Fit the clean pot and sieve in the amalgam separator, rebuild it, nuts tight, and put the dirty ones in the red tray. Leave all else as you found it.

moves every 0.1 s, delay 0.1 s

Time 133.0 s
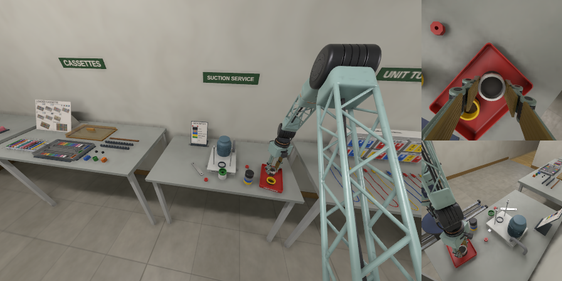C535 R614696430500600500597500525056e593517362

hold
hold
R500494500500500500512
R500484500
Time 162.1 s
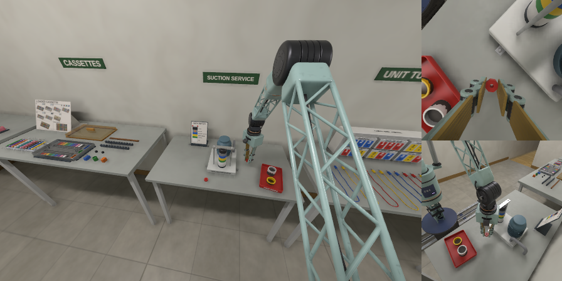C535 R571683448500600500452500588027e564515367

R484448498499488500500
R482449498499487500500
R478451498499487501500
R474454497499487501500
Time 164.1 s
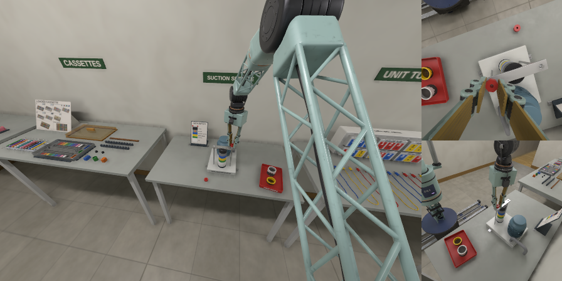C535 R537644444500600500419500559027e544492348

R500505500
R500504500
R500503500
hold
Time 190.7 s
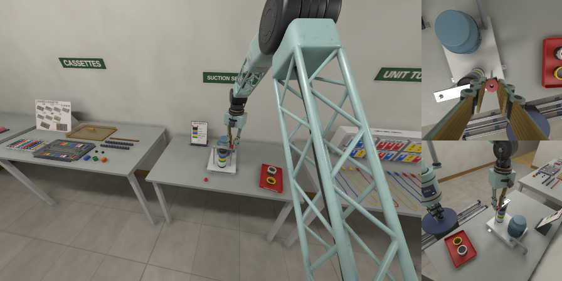C535 R537648444500600500580500441027e544493349

R500500500500542500500
R500500500500543500500
R500500500500543500500
R500500500500542500500
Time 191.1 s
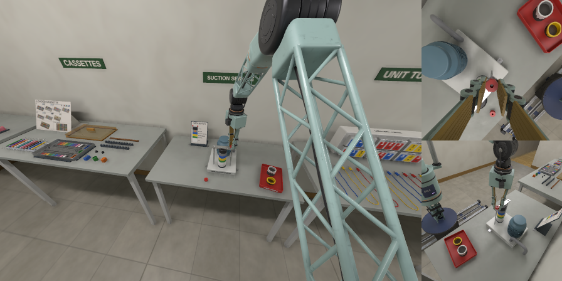C535 R537648444500600500538500407027e544493349

R500500500500542500500
R500500500500542500500
R500500500500542500500
R500500500500542500500
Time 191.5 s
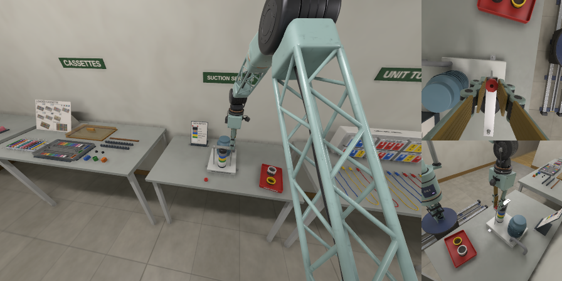C535 R537648444500600500469500405027e544493349

R500500500500542500500
R500500500500542500500
R500500500500543501500
R500500500500535501500
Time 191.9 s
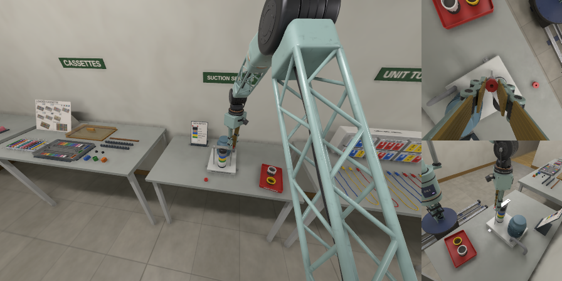C535 R537648444500600500425500434027e544493349

R500500500500524500500
R500500500500514500500
hold
hold
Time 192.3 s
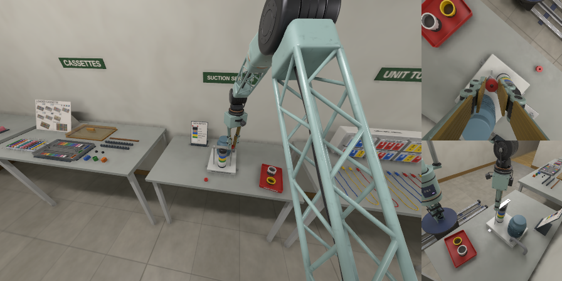C535 R537648444500600500407500464028e544493349

R500500500500503500510
R500500500500503500505
R500500500500502500500
hold
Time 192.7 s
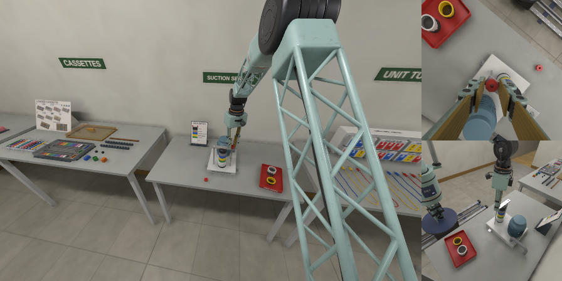C535 R537648444500600500406500466033e544493349

R500499500500501500515
R500492500500499500500
R500481500500497500500
R495473497500488500500
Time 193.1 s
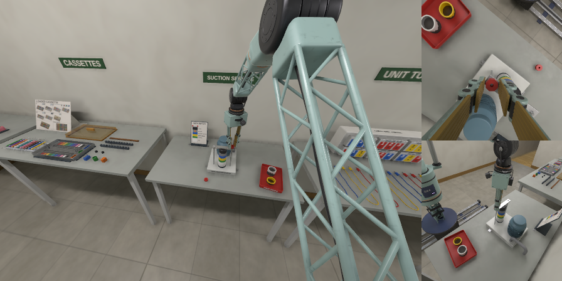C535 R537645444500600500406500465038e544492348

R488472493500476500500
R477480486499467500500
R469491481499463500500
R464504479500462500500
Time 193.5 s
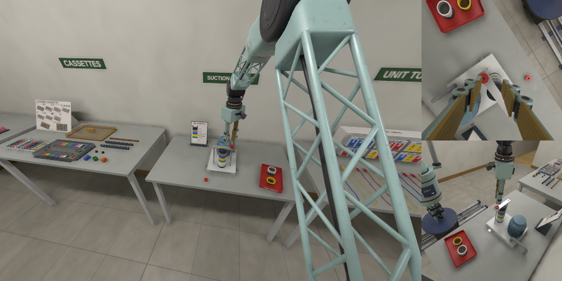C535 R532636441500600500421500439048e542486343

R463512477500462500500
R464520478499463500500
R465524479499463500500
R466528480499462501500
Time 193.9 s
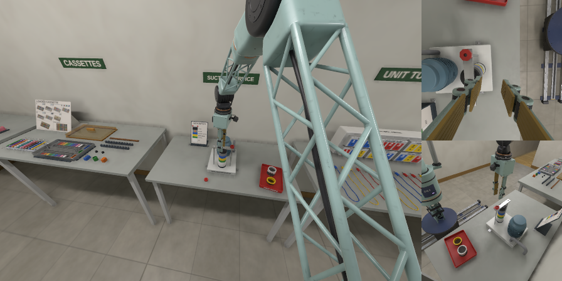C535 R515642431501600501472501404048e533484339

R468531480499462501500
R470536482499463501500
R472539483499463501500
R476540486500463501500
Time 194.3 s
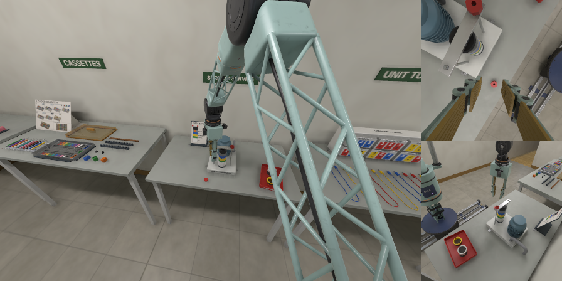C535 R502656423501600500527500404048e524488341

R479543487500462501500
R483543490500462501500
R487544492500463501500
R491544494500463501500
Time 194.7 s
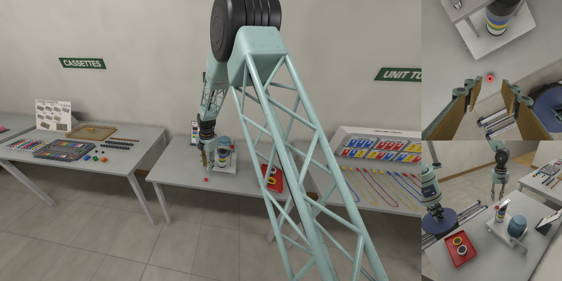C535 R493674418501600500574499433048e516496347

R494543496500463501500
R497537498500469501500
R499527499501479501500
R500514500501489501500
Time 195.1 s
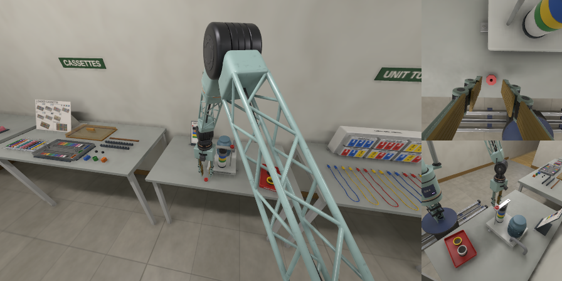C535 R491691416501600499597499475048e512507354

R500505499
hold
hold
R500510500
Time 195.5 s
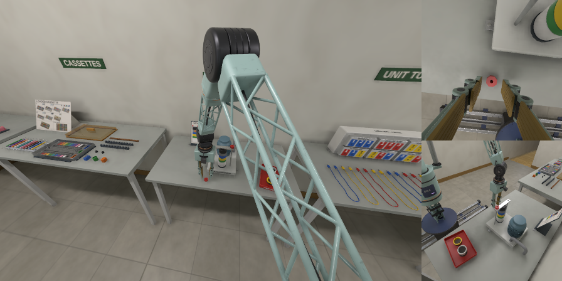C535 R491693416500600500598500481048e511509356

R500520499
R500523500
R500517500500500500468
R500509500
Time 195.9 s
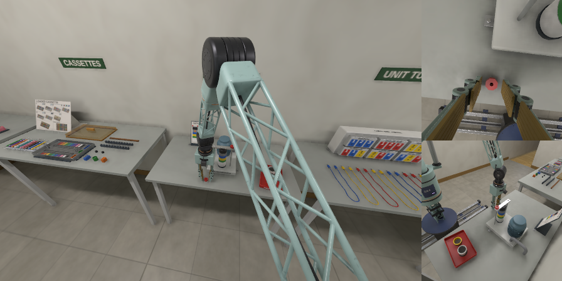C535 R491700416500600499598500481048e510513359

hold
hold
hold
hold
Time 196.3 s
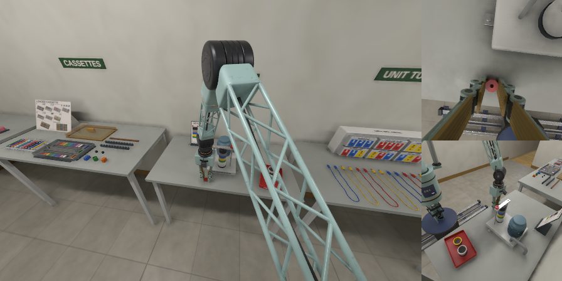C535 R491702416500600500598500481027e510515360

R500498500
R500489500500495500500
R500478500500489500500
R500467500500478500500
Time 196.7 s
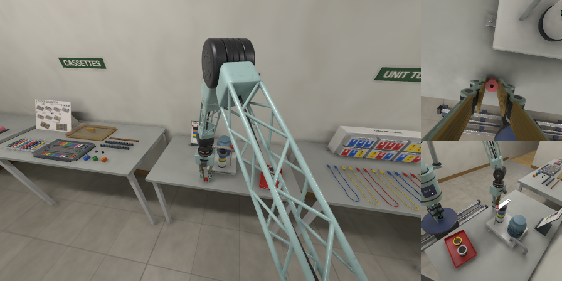C535 R491699416500600500599500486027e510514359

R500463501500467500500
R501460503500462500500
R502459505499462500500
R502459506499462499500
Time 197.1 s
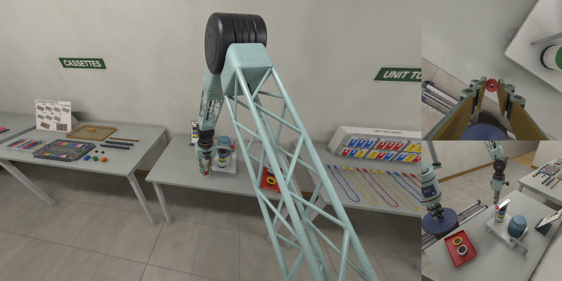C535 R491685416500600501596500526027e513503352

R503460508499462499500
R504460509500462499500
R505460512499462500500
R506461513499462500500
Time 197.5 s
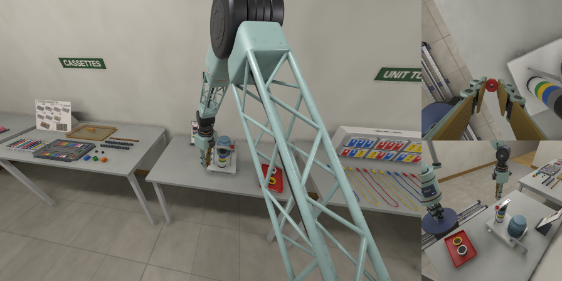C535 R493666420500600501562500578027e516494345

R506463515500461500500
R507465516500461500500
R508466519500462499500
R510470522500462499500
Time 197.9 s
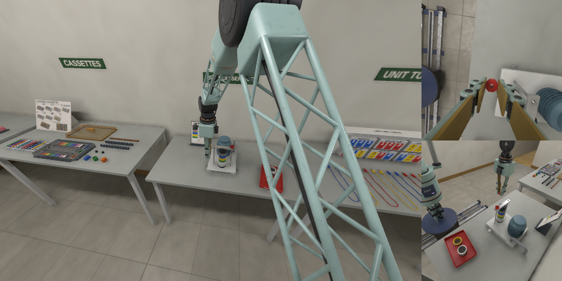C535 R496649426500600500510500600027e521488341

R511475524500462500500
R512480527500462500500
R512487530500461500500
R513496531500461500500
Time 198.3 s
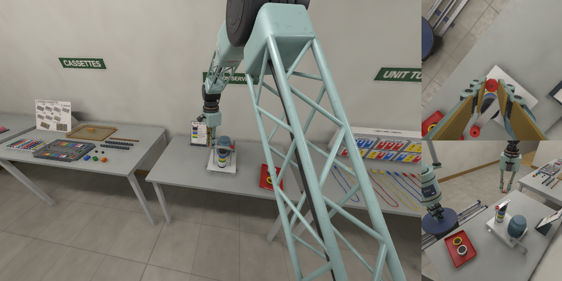C535 R500639437500600499455500589027e524488341

R513505529501463500500
R510511524502468500500
R507512517502474500500
R504508509502485500500
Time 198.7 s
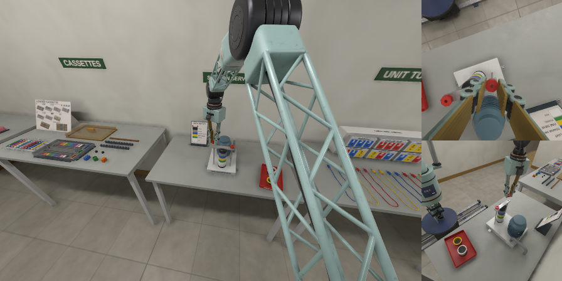C535 R505641448500600499417500555027e527495349

hold
hold
hold
R500504500
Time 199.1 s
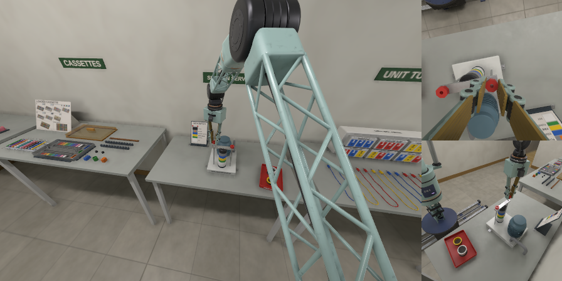C535 R506642449500600500412499548027e527496350

R500507501
R500508501
R500505500
R500505500
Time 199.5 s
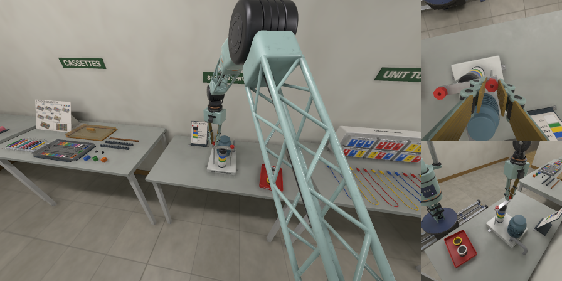C535 R506645449500600500412500548027e527498351

R500505500
R500506500
R500504500
hold
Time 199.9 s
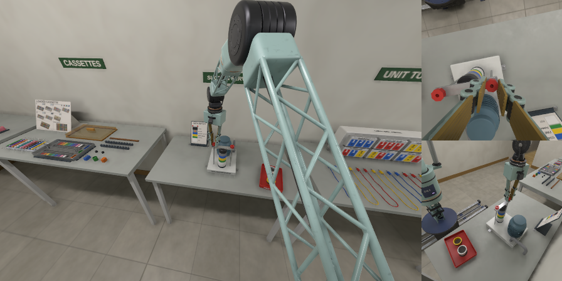C535 R506647449500600500412500548027e527498352

R500501500
hold
hold
R500501500500516500500
R500501500500534500500
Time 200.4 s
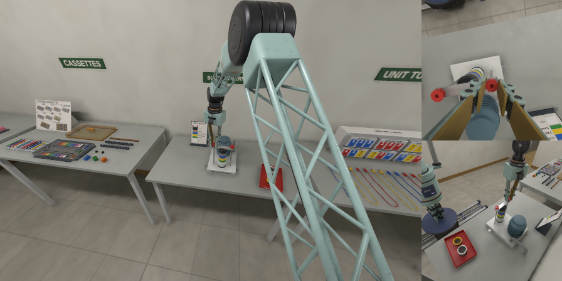C535 R506647449500600500413500550027e527499352

R500501500500542500500
R500501500500541500500
R500500500500541500500
R500500500500542500500
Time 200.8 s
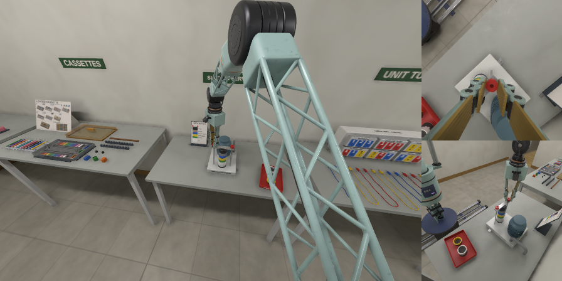C535 R506647449500600500457500590027e527498352

R500500500500542500500
R500500500500542500500
R500500500500541500500
R500500500500541500500
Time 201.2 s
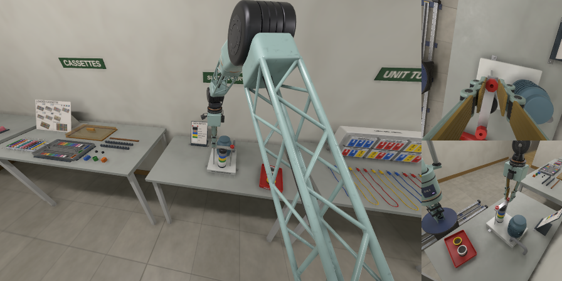C535 R506647449500600500517500599027e527498352

R500500501500541500500
R500500501500542500500
R500500501500542500500
R500500501500541500500
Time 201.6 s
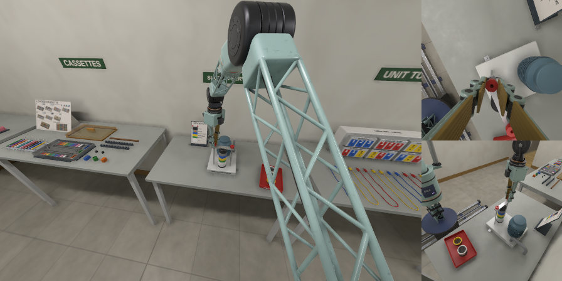C535 R506647449500600500571500571027e527499352

R500500501500541500500
R500500501500542500500
R500500501500542500500
R500500501500541500500
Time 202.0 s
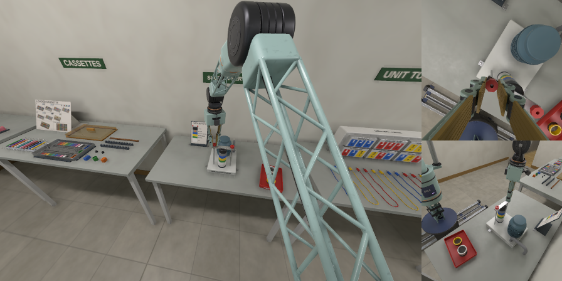C535 R506647449500600500597500525027e527499352

R500500501500541500500
R500500501501542500500
R500500501501542500500
R500499501500541500500
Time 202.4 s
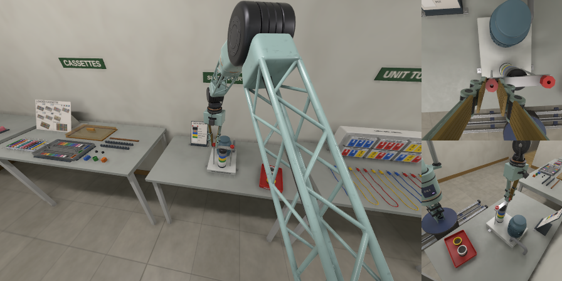C535 R506647449500600500593500464027e526499352

R500499501500541500500
R500499500501542500500
R500499500500542500500
R501499500500542500500
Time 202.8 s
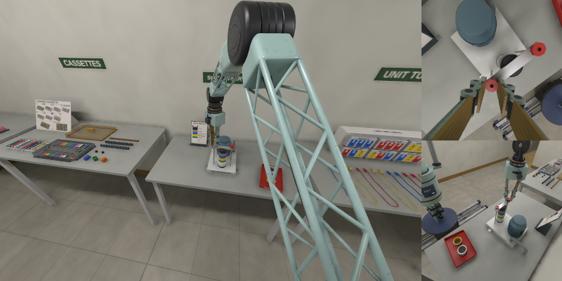C535 R506647449500600500549500413027e527499352

R501499500501541500500
R500499500500541500500
R500499500500542500500
R500499500500540500500
